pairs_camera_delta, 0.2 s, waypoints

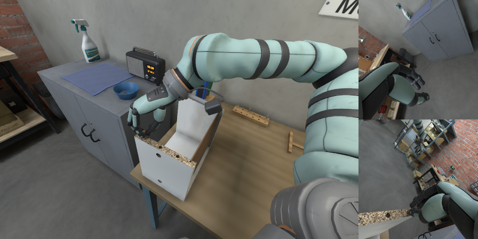R -78 28 321, -24 74 62, -94 -1 -35, 0, tips 14 33 103, 20 45 105, 6 47 105. L -742 298 71, -8 74 67, 19 67 -72, 16, tips 12 -25 105, 20 -54 105, 5 -54 105. Base. Head -30 35. Camera 472, 8 -73 -67

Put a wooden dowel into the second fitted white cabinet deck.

R: position x=+0 y=+0 z=+1 rotation rx=+0.1 ry=+0.0 rz=+0.5 grip=+5 thumb thumb_x=+0 thumb_y=-3 thumb_z=+0 index index_x=+0 index_y=+3 index_z=+0 middle middle_x=+0 middle_y=+3 middle_z=+0 | L: position x=+0 y=+0 z=+0 rotation rx=+0.3 ry=+0.0 rz=+0.6 grip=-1 thumb thumb_x=+0 thumb_y=+0 thumb_z=+0 index index_x=+0 index_y=-1 index_z=+0 middle middle_x=+0 middle_y=+0 middle_z=+0 | base forward=+0 left=+0 turn_left=+0.1 | head pan=+1.0 tilt=-0.1
